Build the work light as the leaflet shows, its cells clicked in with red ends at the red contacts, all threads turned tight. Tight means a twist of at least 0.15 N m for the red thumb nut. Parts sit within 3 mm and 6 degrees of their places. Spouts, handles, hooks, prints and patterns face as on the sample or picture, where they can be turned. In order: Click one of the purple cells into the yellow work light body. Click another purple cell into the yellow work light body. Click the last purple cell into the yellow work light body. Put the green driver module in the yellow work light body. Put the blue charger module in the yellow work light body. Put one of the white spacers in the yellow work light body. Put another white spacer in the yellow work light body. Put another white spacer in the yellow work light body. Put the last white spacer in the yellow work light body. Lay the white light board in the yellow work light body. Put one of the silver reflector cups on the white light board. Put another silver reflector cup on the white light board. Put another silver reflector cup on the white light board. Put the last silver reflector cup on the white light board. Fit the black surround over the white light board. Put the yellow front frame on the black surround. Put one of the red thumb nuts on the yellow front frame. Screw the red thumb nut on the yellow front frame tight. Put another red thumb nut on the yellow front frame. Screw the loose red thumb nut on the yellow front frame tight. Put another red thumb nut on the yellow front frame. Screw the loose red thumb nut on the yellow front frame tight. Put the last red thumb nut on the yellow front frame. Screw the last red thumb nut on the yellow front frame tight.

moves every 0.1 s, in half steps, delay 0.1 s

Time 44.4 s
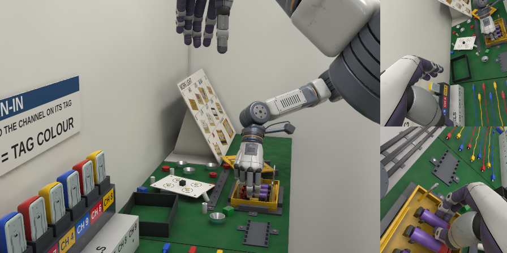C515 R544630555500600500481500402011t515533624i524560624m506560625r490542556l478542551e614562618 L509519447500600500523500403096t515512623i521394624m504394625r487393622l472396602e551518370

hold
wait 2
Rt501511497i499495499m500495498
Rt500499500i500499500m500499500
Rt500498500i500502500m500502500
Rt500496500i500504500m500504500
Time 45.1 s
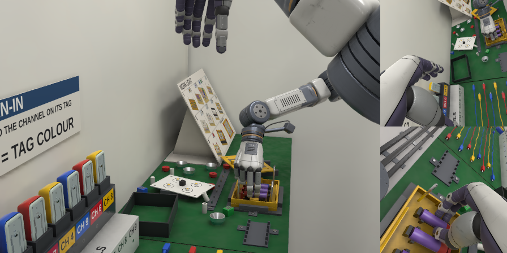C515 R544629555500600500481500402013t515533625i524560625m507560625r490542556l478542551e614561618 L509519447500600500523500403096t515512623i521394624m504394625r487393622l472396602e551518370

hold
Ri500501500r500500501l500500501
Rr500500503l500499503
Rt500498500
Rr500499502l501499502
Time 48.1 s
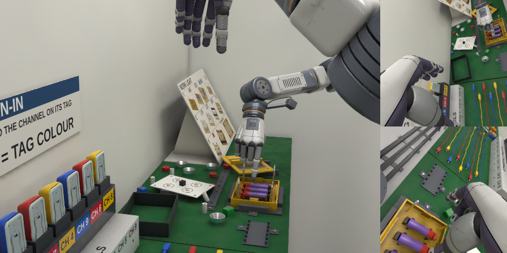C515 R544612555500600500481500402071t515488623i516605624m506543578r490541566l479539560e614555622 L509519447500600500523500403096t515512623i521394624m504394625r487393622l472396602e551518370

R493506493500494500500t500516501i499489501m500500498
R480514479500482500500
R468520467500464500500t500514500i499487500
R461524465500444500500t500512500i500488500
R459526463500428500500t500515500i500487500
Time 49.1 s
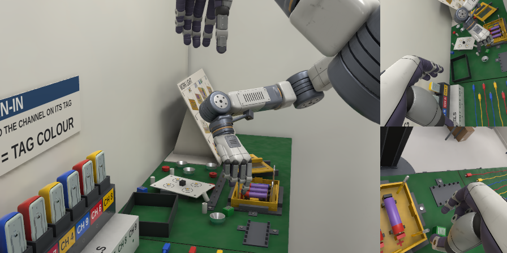C515 R531621542500600499554499416023t515520624i515574625m506543574r490541566l479539560e583565602 L509519447500600500523500403096t515512623i521394624m504394625r487393622l472396602e551518370

R478514478502478500500t500503500i500496500m500500501r500499500l500499500
Ri499500500r500500501l500500501
R498502498500498502500t500505499i500494499m500501500r499500500l500501500
Rt500499500i500501500m500501501r499500500l500501500
Rt501507499i501493499m500500499r500500499l500500499
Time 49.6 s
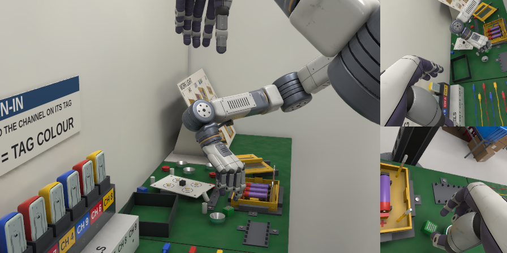C515 R526624538500600500570500429015t515525624i515567625m506543574r490540566l479539559e574565593 L509519447500600500523500403096t515512623i521394624m504394625r487393622l472396602e551518370

R500502500t500497501i500504501m500500501r500500501l500499501
R500514500i499503501
R500526500500498500500
R500534500500496500500
R500534498e494502489
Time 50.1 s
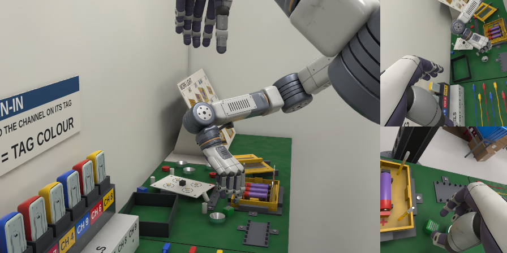C515 R526626538500600500571500429016t515525624i515568625m506544574r490540566l478539560e574566593 L509519447500600500523500403096t515512623i521394624m504394625r487393622l472396602e551518370

R500530498500498500500
R500524500
hold
R500506500
hold
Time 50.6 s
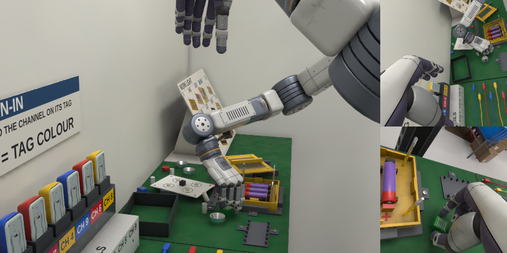C515 R526633537500600500572500430016t515525624i515568626m506544574r490540566l478539560e574567591 L509519447500600500523500403096t515512623i521394624m504394625r487393622l472396602e552518370

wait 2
Rt500506500i500494500
hold
Ri500494500
Rt500504500i501494500
Rt500502500
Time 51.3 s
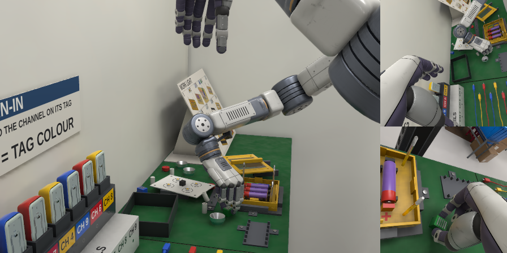C515 R526633537500600500572500430008t515530625i515563626m506544574r490540566l478539560e573567590 L509519447500600500523500403096t515512623i521394624m504394625r487393622l472396602e552518370

Rt500504499i501495498r500500499l501500499
Rt500507498i501493497m500500497r500500497l501500497
hold
Rt501509498i501492498m500500497r500500497l501500497
Rm500500497r500500497l501501497
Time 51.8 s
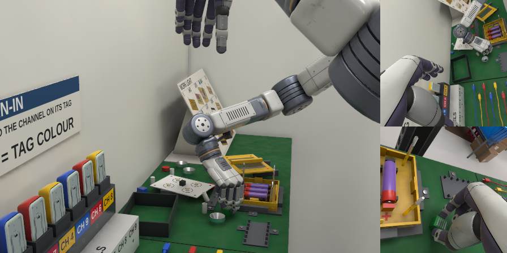C515 R526633537500600500572500430007t515531624i516561625m506544572r490540564l479539557e574567590 L509519447500600500523500403096t515512623i521394624m504394625r487393622l472396602e552518370

Rm500500497
Rm500500497r500500497l500500498
Rm500500497r500501497l500501498
R500496500
R500480500m500500497
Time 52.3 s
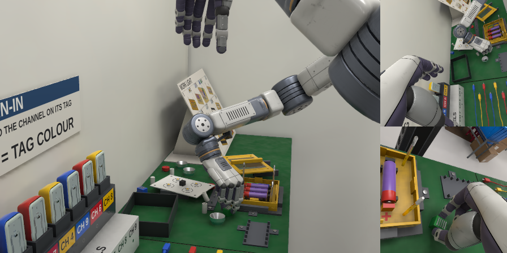C515 R526633537500600500572500430007t515531625i516561626m506544567r490540559l479540553e574567590 L509519447500600500523500403096t515512623i521394624m504394625r487393622l472396602e552518370

R500458500
R500430500r500501499l500501499
R500408502500502500500
R506400513500512500500
R514408530500526500500
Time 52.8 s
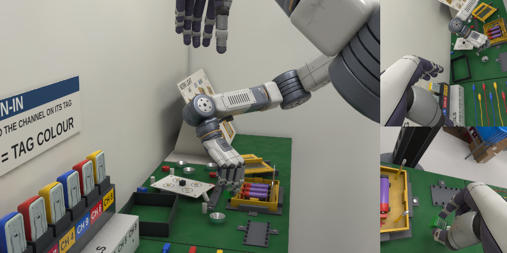C515 R526618538500600500571500430007t515531625i516561626m506544565r490542558l478541552e573564594 L509519447500600500523500403096t515512623i521394624m504394625r487393622l472396602e552518370

R527438560500542498500
R540470584500556498500
R549494599500562500500
R549502601500562500500e619466584
R549504601500560500500
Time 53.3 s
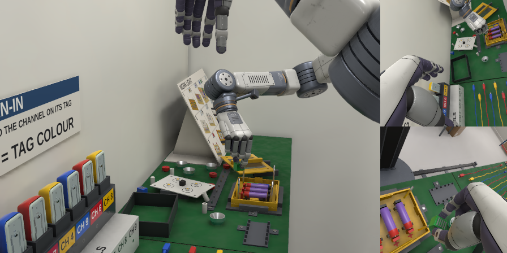C515 R535607555500600500536500407007t515531625i516561626m506544565r490542558l478542552e591559612 L509519447500600500523500403096t515512623i521394624m504394625r487393622l472396602e552518370

R547504599500560500500
R546516595500562500500
R542532586500558500500
R529558558500542500500
R513576528500522500500
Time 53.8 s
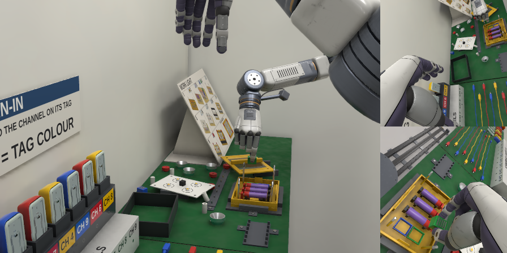C515 R546611579500600500485500401007t515531625i516561626m506544565r490542558l478542552e619546627 L509519447500600500523500403096t515512623i521394624m504394625r487393622l472396602e552518370

R503572508
R500552500
R498524500
hold
R500500500
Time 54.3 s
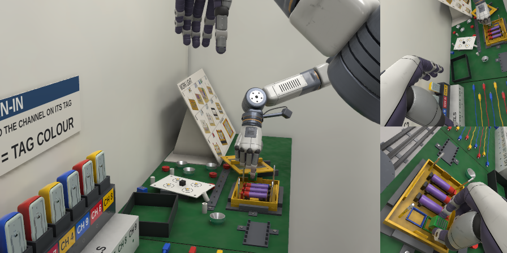C515 R547624581500600500480500402007t515531625i516561626m506544565r490542558l478542552e622550626 L509519447500600500523500403096t515512623i521394624m504394625r487393622l472396602e552518370

hold
hold
hold
R500510498
R499522496500502500500t502508498r500501499
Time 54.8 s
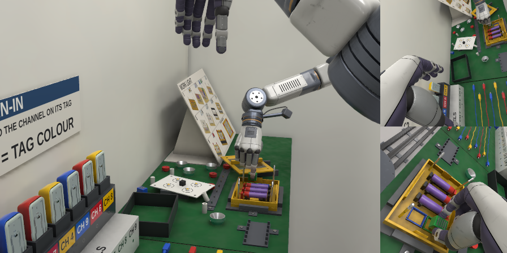C515 R547624581500600500480500402007t515531625i516561626m506544565r490542558l478542552e622550626 L509519447500600500523500403096t515512623i521394624m504394625r487393622l472396602e551518370

R501526496
R500522498
hold
hold
hold
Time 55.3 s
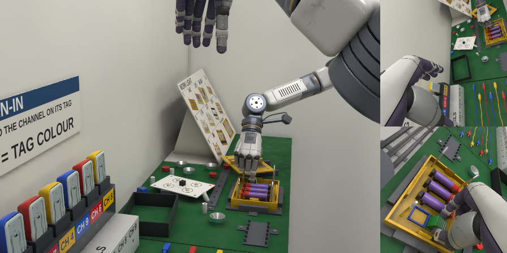C515 R547629580500600501479501402007t516531625i516561626m506544565r490543557l478542552e621552625 L509519447500600500523500403096t515512623i521394624m504394625r487393622l472396602e552518370

hold
R500500500500500500500
hold
hold
hold
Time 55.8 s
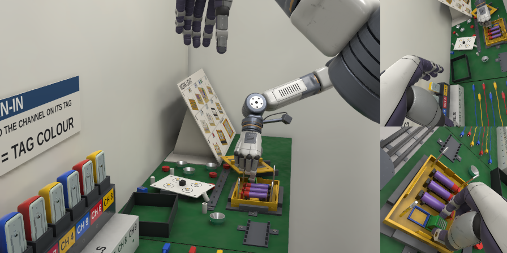C515 R546628580500600501479501402007t516531625i516561626m506544565r490543557l478542552e621552625 L509519447500600500523500403096t515512623i521394624m504394625r487393622l472396602e552518370

R500500500
hold
hold
hold
Rt501506499i500495499
Rt500502500i500499500
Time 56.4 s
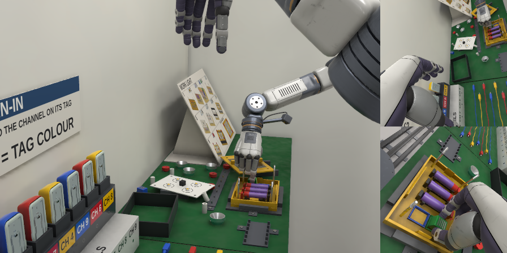C515 R547628580500600501479501402007t516531625i516561626m506544565r490543557l478542552e621552625 L509519447500600500523500403096t515512623i521394624m504394625r487393622l472396602e551518370

Rt500499500i500501500
Rt500497500i500503500
Rt500495500i500506500m500500501
Rt500494499i500507499m500500502r500498503l501498503
Rt499497500m500498504r500497504l500499503
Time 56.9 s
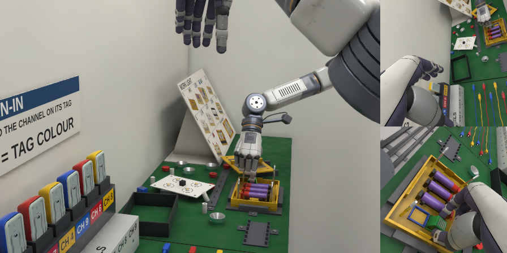C515 R546628580500600501479501402011t516528625i516564626m506544565r490543557l478542552e621552625 L509519447500600500523500403096t515512623i521394624m504394625r487393622l472396602e551518370

Rt499497500i499506500m500499507r500498507l501498504
Ri499506501m500500505r499499507l501498503
Ri498506501m500501504r499501506l501499503
Ri498507501r500500503l500500502
Rm500500502r500500501
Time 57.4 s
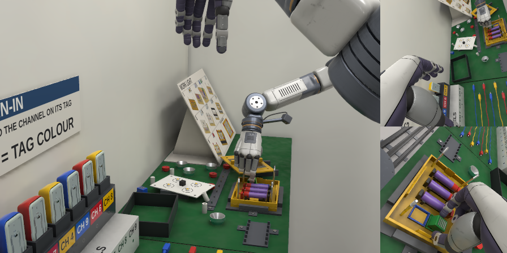C515 R547628580500600501479501402014t514525624i516566624m506543572r490540566l479538557e621552625 L509519447500600500523500403096t515512623i521394624m504394625r487393622l472396602e551518370

Rt501498500r500500499l500500501
Rt502500500r500500499l500500501
R500502498t501504500i499500501
R500506500i500499501
Rt501504501i500498501
Rt500504500i500496500
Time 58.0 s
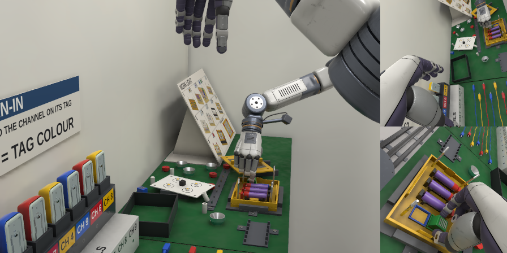C515 R547629580500600500479500402010t515529624i515565625m507543574r490540566l479539559e621552625 L509519447500600500523500403096t515512623i521394624m504394625r487393622l472396602e552518370

Rt500504500i500496500
Ri500495500
Rt501504499i501497499
Rt501508498i501493498m500500497r500500497l501501498
Ri501494498
Rt501508498i501492498m500500497r500500497l501500497
Rm500500497r500500497l500500498
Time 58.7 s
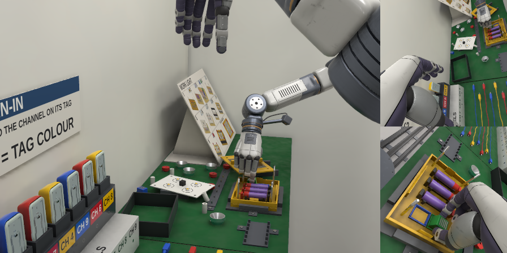C515 R547629580500600501479501402006t515532624i515562625m507543572r490540564l479540558e621552624 L509519447500600500523500403096t515512623i521394624m504394625r487393622l472396602e552518370

Rm500500497l500500498
Ri501493498m500500497r500500497l500500498
hold
R498500500498500502500m500500497r500501497l500501498
R498498500499500506500
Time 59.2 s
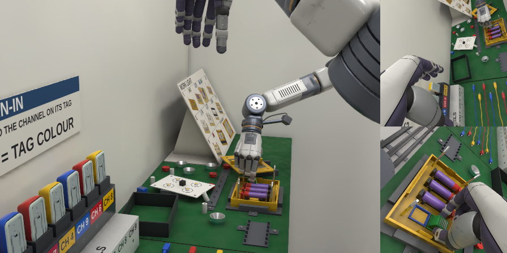C515 R547629580500600501479501402006t515532625i515562625m507543568r490540560l479539554e621552624 L509519447500600500523500403096t515512623i521394624m504394625r487393622l472396602e551518370

R502500500501500514500
R504500499502500522500m500501499r500501498l500501499
R506502499501500526500
R508504499500500524500
R508506499502500520500
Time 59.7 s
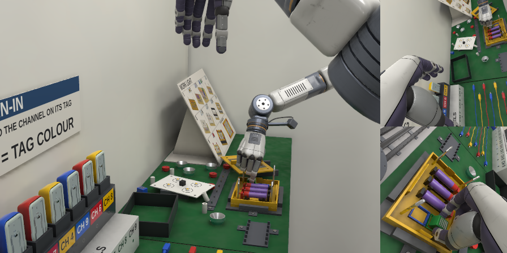C515 R546629580487599501479499402006t515532625i515562625m507544565r490542558l478541552e626550626 L509519447500600500523500403096t515512623i521394624m504394625r487393622l472396602e551518370

R504506499503500514500
hold
hold
R500502500498500500500
Rt500504499i500497499
